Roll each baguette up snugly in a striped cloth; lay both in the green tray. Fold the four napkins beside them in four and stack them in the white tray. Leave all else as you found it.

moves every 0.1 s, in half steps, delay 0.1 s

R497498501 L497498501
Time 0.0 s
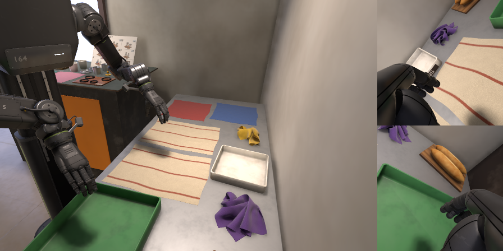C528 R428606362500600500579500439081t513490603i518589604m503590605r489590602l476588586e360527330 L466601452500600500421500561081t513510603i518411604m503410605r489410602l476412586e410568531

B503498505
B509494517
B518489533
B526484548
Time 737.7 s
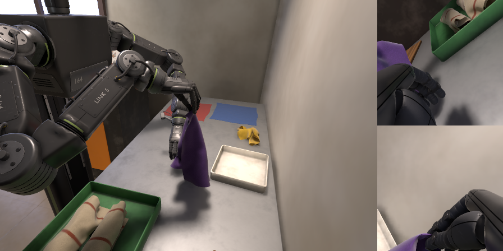C528 R504560388543590507588456516000t514532606i518542605m505540606r489539602l477539592e425562325 L488627424499599486509514599043t512489604i518433605m503433605r490432602l477430592e479554518

hold
hold
hold
hold
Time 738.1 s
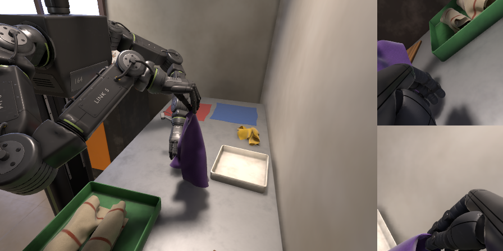C528 R504560388543590507588456516000t514532606i518542605m505540606r489539602l477539592e425562325 L488627424499599486509514599043t512489604i518433605m503433605r490432602l477430592e479554518

hold
hold
hold
hold
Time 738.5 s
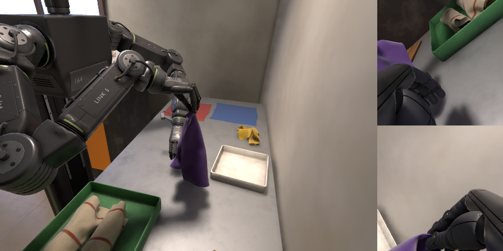C528 R504560388543590507588456516000t514532606i518542605m505540606r489539602l477539592e425562325 L488627424499599486509514599043t512489604i518433605m503433605r490432602l477430592e479554518

hold
hold
hold
hold
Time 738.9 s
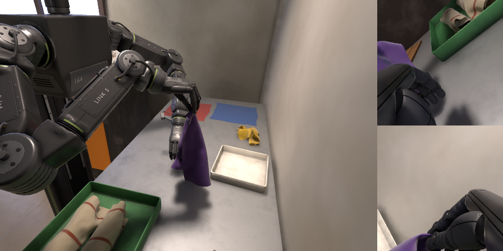C528 R504560388543590507588456516000t514532606i518542605m505540606r489539602l477539592e425562325 L488627424499599486509514599043t512489604i518433605m503433605r490432602l477430592e479554518

hold
hold
hold
hold
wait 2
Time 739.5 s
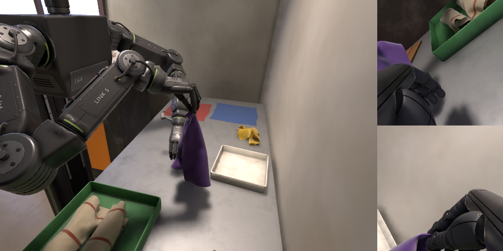C528 R504560388543590507588456516000t514532606i518542605m505540606r489539602l477539592e425562325 L488627424499599486509514599043t512489604i518433605m503433605r490432602l477430592e479554518

hold
hold
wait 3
L496500500498498499500
L496500500497494498500
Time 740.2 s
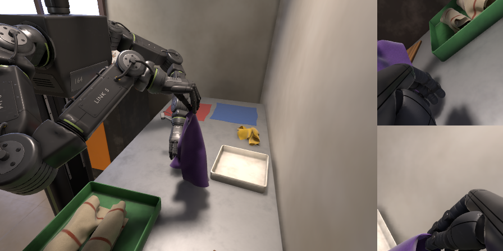C528 R504560388543590507588456516000t514532606i518542605m505540606r489539602l477539592e425562325 L488627424499599486509514599043t512489604i518433605m503433605r490432602l477430592e479554518

L494500499495490497500
L492500498492484498500e489508510
L489502496488480497500
L488502493484474495500
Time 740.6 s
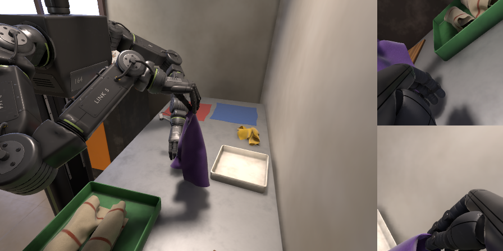C528 R504560388543590507588456516000t514532606i518542605m505540606r489539602l477539592e425562325 L488627424500599484504516599043t512489604i518433605m503433605r490432602l477430592e478555519

L484502491482470494500
L485504494482468494500
L485504494481466493500
L487504495481466493500
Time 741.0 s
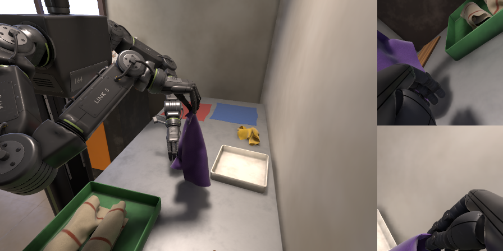C528 R504560388543590508588456516000t514532606i518542605m505540606r489539602l477539592e425562325 L486628422506597475489525596043t512489604i518433605m503433605r490432602l477430592e469564523

L485504494481466493500
L485506494481464493500
L485506494479464492500
L485506494479464492500
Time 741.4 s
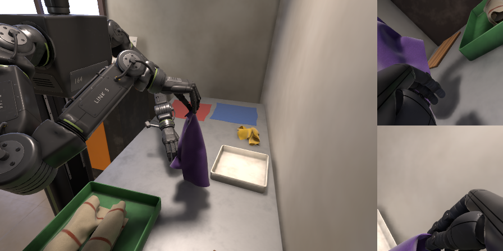C528 R504560388543590508588456516000t514532606i518542605m505540606r489539602l477539592e425562325 L484628421514593466472536589043t512489604i518433605m503433605r490432602l477430592e453576526

L487506495481466493500
L487506495482468494500
L489506496485472494500
L489504496489476496500
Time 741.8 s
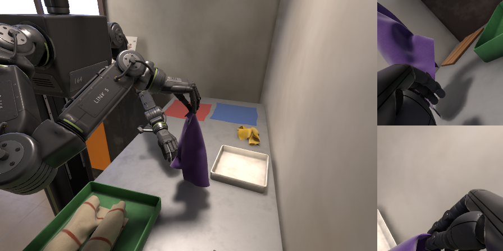C528 R504560388543590508588456516000t514532606i518542605m505540606r489539602l477539592e425562325 L483629419524588460457547577043t512489604i518433605m503433605r490432602l477430592e434587522

L492504498493482496500
L494502499495486497500
hold
L497500501
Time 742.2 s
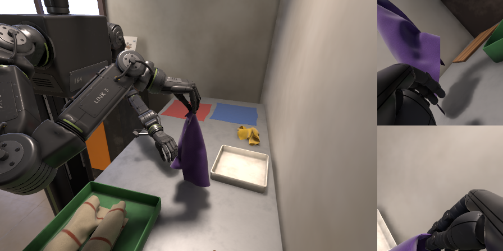C528 R504560388543590508588456516000t514532606i518542605m505540606r489539602l477539592e425562325 L481630419531585458450552569043t512489604i518433605m503433605r490432602l477430592e421591518

hold
hold
hold
Le513498505
Le530492516
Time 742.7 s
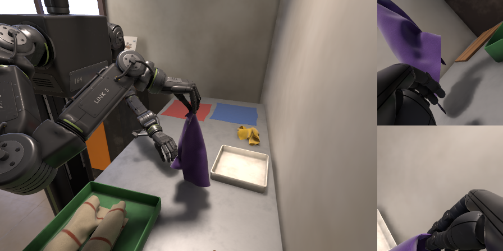C528 R504560388543590508588456516000t514532606i518542605m505540606r489539602l477539592e425562325 L481630419532585458449553568043t512489604i518433605m503433605r490432602l477430592e419592517

L498498499e548486521
Le557482525
Le566478525
Le574474525
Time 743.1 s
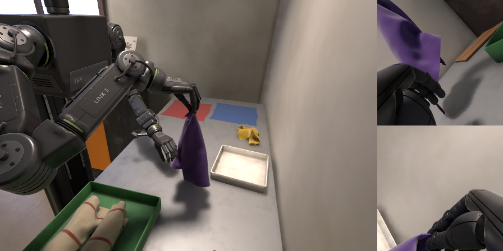C528 R504560388543590507588456516000t514532606i518542605m505540606r489539602l477539592e425562325 L481630418532585458449553568043t512489604i518433605m503433605r490432602l477430592e425590519

Lt500503500i500497500m500497500r500497500l500498500e571472521
L497496501497498498500t500508500i500492500m500492500r500492500l500493499e544482512
L496494500494496499500t500513500i500487500m500487500r500488500l500490498e510496503
L491488495490492497500r500490500l500492498
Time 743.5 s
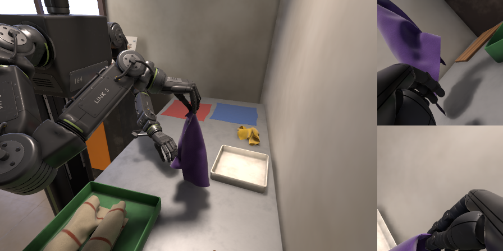C528 R505560388543590507588456516000t514532606i518542605m505540606r489539602l477539592e425562325 L481629418533585458449553567050t512492605i518429605m503429605r490429602l477427592e435586523

L488484488485488494500l500495498
L486478485480484491500
L484474484477480489500
L482472483475476488500e379530445
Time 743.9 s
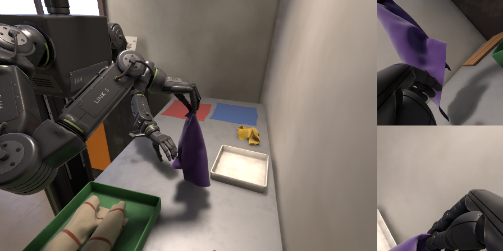C528 R504560388543590507588456516000t514532606i518542605m505540606r489539602l477539592e425562325 L480627416538580454447560560070t512502604i518419605m503419605r490419602l477419590e428589520

L481470482473474486500e383524438
L481472482473474486500
L480470479473474486500
L483470478471474485500
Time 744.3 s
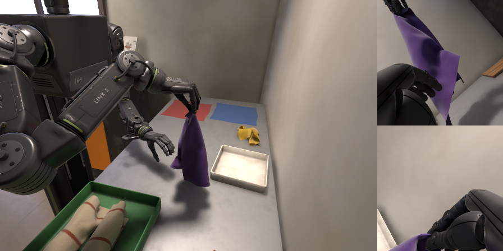C528 R504560388543590507588456516000t514532606i518542605m505540606r489539602l477539592e425562325 L478622413550570448444571542071t512502604i518419605m503419605r490419602l477420590e410594511

L484468476471474485500
L486468476470474484500
L489472475470476484500
L494476475470476484500
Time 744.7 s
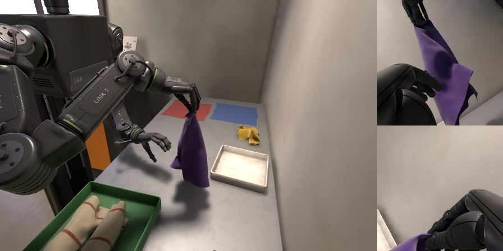C528 R504560388543590507588456516000t514532606i518542605m505540606r489539602l477539592e425562325 L476617409563557447445581522071t512502604i518419605m503419605r490419602l477420590e406595505

L497478473470476484500
L500480472470476484500
L503480472471476485500
L505480473471478485500
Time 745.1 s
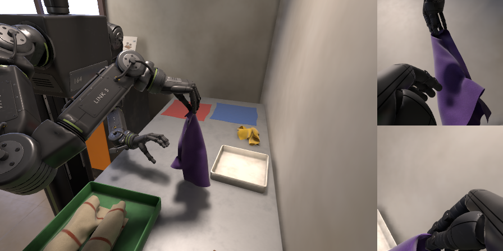C528 R504560388543590507588456516000t514532606i518542605m505540606r489539602l477539592e425562325 L476612405575541448451587499071t512502604i518419605m503419605r490419602l477420590e408598497

R498498503 L505482473473478486500
L504484477477482489500
L504488481480484491500
L503490488485488494500
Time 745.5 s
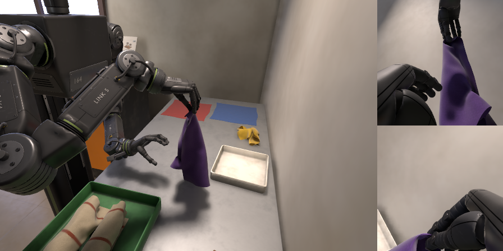C528 R504560388543590508588456516000t514532606i518542605m505540606r489539602l477539592e425562325 L477609400584527453460589479071t512502604i518419605m503419605r490419602l477420590e410599486

L501492491490492497500
hold
hold
hold
